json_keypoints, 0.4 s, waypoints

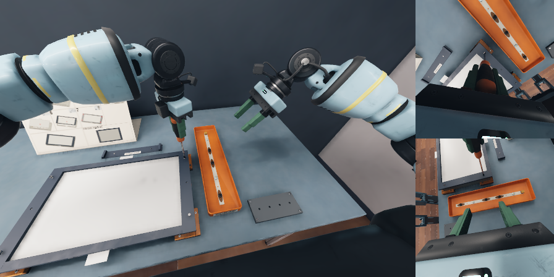R 521 -190 212, 0 65 -76, 100 0 1, 62. L 527 18 196, 0 -1 -100, -85 -52 0, 29. Base. Head -10 45. Camera 182 -14 492, 70 -13 -70, -18 -98 0
{"right": {"points": [520.5, -267.1, 303.9, 480.2, -189.6, 212.0, 561.8, -189.7, 212.4]}, "left": {"points": [527.3, 18.3, 316.0, 506.3, 4.8, 196.1, 548.2, 30.3, 195.9]}, "base": [0.0, 0.0, 0.000], "head": [-0.178, 0.780]}

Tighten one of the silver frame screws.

{"right": {"points": [520.9, -267.3, 305.3, 480.5, -189.8, 213.5, 562.1, -189.7, 214.0]}, "left": {"points": [528.9, 19.8, 314.0, 519.3, 23.1, 194.0, 538.0, 15.3, 194.0]}, "base": [-0.1, 0.1, 0.000]}
